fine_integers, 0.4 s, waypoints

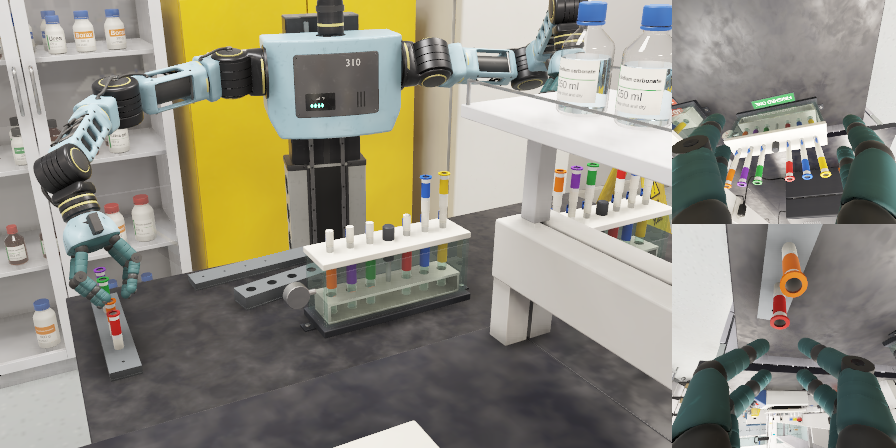R 617 -463 125, 49 31 -82, -50 86 3, 27, tips 18 -22 131, 19 22 131, -19 21 131, -19 -22 131. L 340 460 293, 26 0 -97, 0 100 0, 112, tips 19 66 131, 19 -66 131, -19 -66 131, -19 66 131. Base. Camera 1608 -273 615, -91 16 -38, 18 98 -3
61724,-46315,12458,-6503,24602,2421,2718,1834,-2182,13081,1857,2156,13143,-1857,2126,13102,-1857,-2150,13096,34037,46022,29288,-11,28787,6,11170,1857,6611,13104,1857,-6608,13104,-1857,-6608,13104,-1857,6614,13101,0,0,0

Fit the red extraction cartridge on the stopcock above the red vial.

61656,-46809,8572,-6341,24662,2274,2748,1901,-2244,13044,1857,2147,13148,-1857,2112,13082,-1857,-2106,13112,34048,46058,29286,-12,28784,-4,11170,1857,6611,13104,1857,-6609,13104,-1857,-6608,13104,-1857,6614,13101,-19,-14,2
